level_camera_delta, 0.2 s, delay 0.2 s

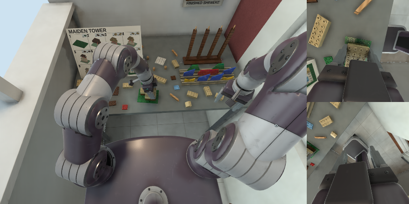R 320 565 294, 0 100 1, 85 0 -53, 71. L -2 731 456, 25 97 -2, -8 0 -100, 63. Base. Camera 784, 0 88 47, 100 0 0

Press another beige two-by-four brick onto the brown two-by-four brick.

R500500500500500500500 L499505500501501500490 B500500500
